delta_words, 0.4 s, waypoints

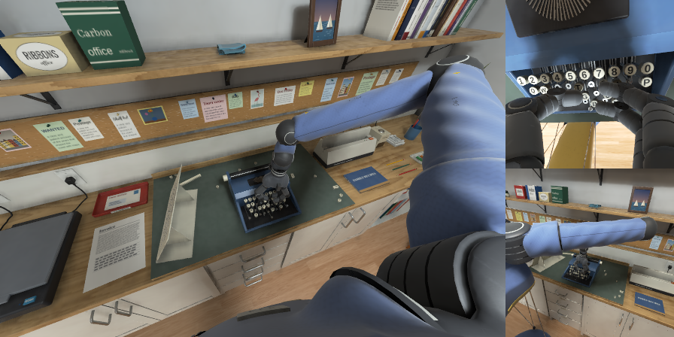R 78 695 486, -12 99 -2, 98 12 16, 20, tips 0 -21 159, 15 22 163, -15 20 160. Base. Head -20 45. Camera 798, 0 71 70, 100 0 0

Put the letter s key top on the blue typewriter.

R right 38 up 21 away 29 tipaway 1 tipright 7 close 1i500499497m500500500 B500500499 E500500
